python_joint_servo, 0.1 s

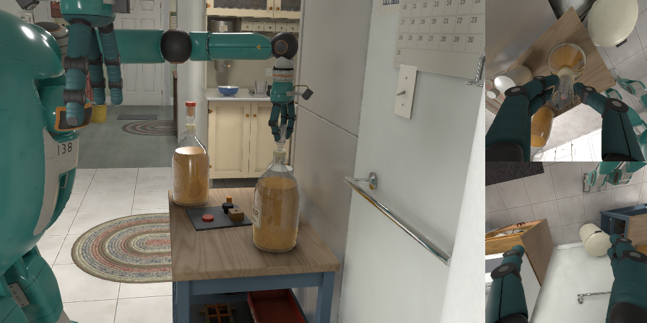R joints -27 113 65 115 -59 103 130, 296 -367 1154, 0 -1 -100, 0 100 -1, 126, tips 0 -75 146, 12 74 147, -12 74 147. L joints 92 46 -69 50 -92 92 -100, 623 272 975, 2 2 -100, -55 -83 -3, 21, tips 0 19 144, 12 -19 146, -12 -20 146. Torso joints 477. Base. Camera 440 -906 1238, 7 96 -28, 100 -6 3
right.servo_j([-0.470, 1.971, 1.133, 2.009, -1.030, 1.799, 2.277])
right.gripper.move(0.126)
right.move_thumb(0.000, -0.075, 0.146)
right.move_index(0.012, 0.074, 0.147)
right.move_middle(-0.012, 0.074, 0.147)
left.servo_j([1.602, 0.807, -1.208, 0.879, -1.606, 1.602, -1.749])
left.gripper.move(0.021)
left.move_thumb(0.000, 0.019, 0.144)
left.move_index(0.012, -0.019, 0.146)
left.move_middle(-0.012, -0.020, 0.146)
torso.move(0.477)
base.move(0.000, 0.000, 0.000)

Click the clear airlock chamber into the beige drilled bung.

right.servo_j([-0.468, 1.974, 1.135, 2.006, -1.029, 1.801, 2.278])
left.servo_j([1.587, 0.803, -1.212, 0.875, -1.610, 1.587, -1.752])
left.gripper.move(0.007)
left.move_thumb(0.000, -0.006, 0.132)
left.move_index(0.012, 0.001, 0.138)
left.move_middle(-0.012, 0.003, 0.136)
torso.move(0.476)
